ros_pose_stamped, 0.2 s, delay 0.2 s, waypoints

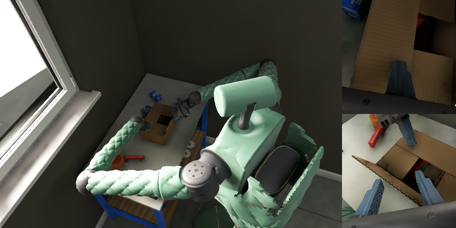R 608 -146 209, 40 66 -64, 90 -41 14, 55. L 722 -35 140, 13 -56 -82, -94 -32 7, 0. Base. Camera -194 613 1597, 46 -43 -77, -74 -67 -7
right_pose: {position: {x: 0.6078, y: -0.1457, z: 0.2092}, orientation: {x: -0.745, y: -0.514, z: -0.389, w: 0.172}}
right_gripper: {position: 0.0551}
left_pose: {position: {x: 0.7221, y: -0.0352, z: 0.1398}, orientation: {x: 0.781, y: -0.545, z: 0.225, w: 0.204}}
left_gripper: {position: 0.0000}
base: {forward: 0.0000, left: 0.0000, turn_left: 0.000}

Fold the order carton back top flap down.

right_pose: {position: {x: 0.6532, y: -0.1289, z: 0.2078}, orientation: {x: -0.770, y: -0.488, z: -0.380, w: 0.155}}
right_gripper: {position: 0.0548}
left_pose: {position: {x: 0.7221, y: -0.0348, z: 0.1350}, orientation: {x: 0.784, y: -0.542, z: 0.223, w: 0.202}}
base: {forward: 0.0001, left: 0.0000, turn_left: 0.000}
